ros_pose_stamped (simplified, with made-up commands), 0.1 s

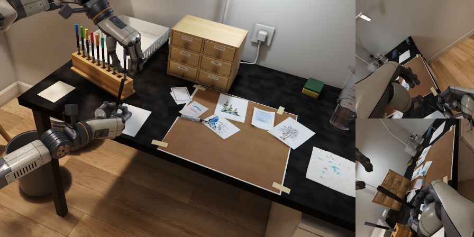R 370 303 112, -26 97 0, 95 26 -19, 0, tips 18 36 106, 19 54 108, 7 45 62, -10 43 56, -22 42 51. L 394 305 241, 18 -6 -98, -98 0 -18, 23, tips 15 -29 124, 24 -66 125, 6 -67 124, -10 -40 65, -21 -39 59. Camera 757 -354 712, -22 73 -64, 92 37 11
right_pose: {position: {x: 0.3700, y: 0.3027, z: 0.1115}, orientation: {x: -0.481, y: -0.517, z: -0.374, w: 0.601}}
right_gripper: {position: 0.0000}
right_thumb: {thumb_x: 0.0179, thumb_y: 0.0355, thumb_z: 0.1063}
right_index: {index_x: 0.0188, index_y: 0.0536, index_z: 0.1080}
right_middle: {middle_x: 0.0068, middle_y: 0.0453, middle_z: 0.0624}
right_ring: {ring_x: -0.0099, ring_y: 0.0432, ring_z: 0.0557}
right_little: {little_x: -0.0219, little_y: 0.0418, little_z: 0.0510}
left_pose: {position: {x: 0.3936, y: 0.3047, z: 0.2414}, orientation: {x: -0.703, y: 0.705, z: -0.084, w: 0.042}}
left_gripper: {position: 0.0230}
left_thumb: {thumb_x: 0.0152, thumb_y: -0.0286, thumb_z: 0.1239}
left_index: {index_x: 0.0236, index_y: -0.0660, index_z: 0.1247}
left_middle: {middle_x: 0.0062, middle_y: -0.0672, middle_z: 0.1243}
left_ring: {ring_x: -0.0100, ring_y: -0.0400, ring_z: 0.0654}
left_little: {little_x: -0.0211, little_y: -0.0390, little_z: 0.0589}

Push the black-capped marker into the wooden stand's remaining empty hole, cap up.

right_pose: {position: {x: 0.3655, y: 0.3128, z: 0.1100}, orientation: {x: -0.442, y: -0.537, z: -0.425, w: 0.579}}
right_gripper: {position: 0.0004}
right_thumb: {thumb_x: 0.0183, thumb_y: 0.0397, thumb_z: 0.1041}
right_index: {index_x: 0.0193, index_y: 0.0491, index_z: 0.1055}
right_middle: {middle_x: 0.0068, middle_y: 0.0454, middle_z: 0.0623}
right_ring: {ring_x: -0.0100, ring_y: 0.0434, ring_z: 0.0553}
right_little: {little_x: -0.0215, little_y: 0.0419, little_z: 0.0512}
left_pose: {position: {x: 0.3848, y: 0.3086, z: 0.2473}, orientation: {x: -0.739, y: 0.672, z: -0.054, w: 0.026}}
left_gripper: {position: 0.0275}
left_thumb: {thumb_x: 0.0152, thumb_y: -0.0254, thumb_z: 0.1243}
left_index: {index_x: 0.0236, index_y: -0.0682, index_z: 0.1252}
left_middle: {middle_x: 0.0062, middle_y: -0.0683, middle_z: 0.1248}
left_ring: {ring_x: -0.0100, ring_y: -0.0400, ring_z: 0.0665}
left_little: {little_x: -0.0207, little_y: -0.0391, little_z: 0.0600}
